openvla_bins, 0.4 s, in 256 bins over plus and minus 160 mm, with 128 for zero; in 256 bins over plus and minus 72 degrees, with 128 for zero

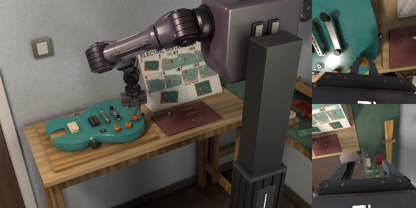R 509 -351 1748, 3 85 52, 93 -22 30, 110. L -95 56 1741, 3 85 52, 98 -14 16, 23. Base. Camera 1045, -3 -85 -52

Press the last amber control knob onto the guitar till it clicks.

128 128 128 128 128 128 255 129 134 131 128 128 128 0 128 128 128
